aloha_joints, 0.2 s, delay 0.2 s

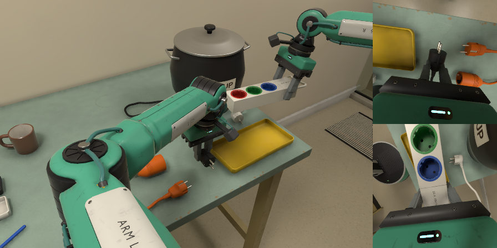R joints 87 62 -91 88 -80 78 -52, 630 -406 172, 4 24 -97, 97 -24 -2, 55. L joints 79 -1 -95 66 -100 79 -117, 632 -113 64, 4 -3 -100, 9 100 -2, 21. Torso joints 691. Camera 172 277 655, 63 -46 -63, -58 -82 1
[1.382, -0.010, -1.659, 1.157, -1.746, 1.372, -2.043, 0.19, 1.522, 1.087, -1.588, 1.531, -1.390, 1.365, -0.913, 0.50, 0.691]

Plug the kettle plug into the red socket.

[1.433, 0.102, -1.608, 1.358, -1.905, 1.119, -2.084, 0.00, 1.547, 1.040, -1.595, 1.504, -1.404, 1.410, -0.789, 0.41, 0.691]
